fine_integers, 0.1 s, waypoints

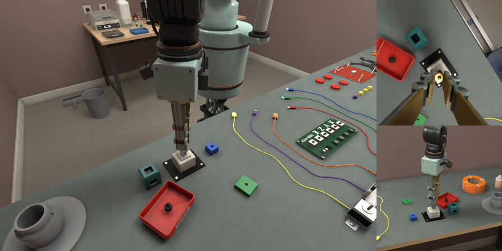R 519 437 112, 0 -1 -100, -69 -72 0, 18. Camera 718 767 487, -42 -64 -64, -83 56 -1
51923,43684,11244,29085,-11735,93,1767

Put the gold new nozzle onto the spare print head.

51986,43699,11096,23855,-20451,-19,914
